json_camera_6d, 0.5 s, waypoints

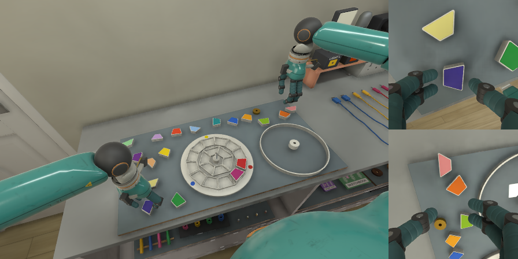R 353 -132 720, 8 67 74, 15 72 -68, 42, tips 0 -31 146, 12 28 147, -12 28 147. L -145 219 555, 9 67 73, 96 13 -24, 42, tips 0 30 146, 12 -29 146, -12 -29 146. Base. Camera 591, -9 -67 -73
{"right": {"position": [0.353, -0.132, 0.720], "rotation": [0.986, -0.161, 0.040, 0.145, 0.722, -0.677], "gripper": 0.042, "thumb": [0.000, -0.031, 0.146], "index": [0.012, 0.028, 0.147], "middle": [-0.012, 0.028, 0.147]}, "left": {"position": [-0.145, 0.219, 0.555], "rotation": [0.253, -0.727, 0.638, 0.963, 0.127, -0.237], "gripper": 0.042, "thumb": [0.000, 0.030, 0.146], "index": [0.012, -0.029, 0.146], "middle": [-0.012, -0.029, 0.146]}, "base": [0.000, 0.000, 0.000]}

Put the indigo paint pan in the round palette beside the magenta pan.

{"right": {"position": [0.353, -0.132, 0.720], "rotation": [0.986, -0.161, 0.040, 0.146, 0.722, -0.677], "gripper": 0.042, "thumb": [0.000, -0.031, 0.146], "index": [0.012, 0.029, 0.147], "middle": [-0.012, 0.029, 0.147]}, "left": {"position": [-0.143, 0.231, 0.569], "rotation": [0.253, -0.727, 0.639, 0.963, 0.127, -0.237], "gripper": 0.037, "thumb": [0.000, 0.027, 0.146], "index": [0.012, -0.027, 0.146], "middle": [-0.012, -0.027, 0.146]}, "base": [0.000, 0.000, 0.000]}
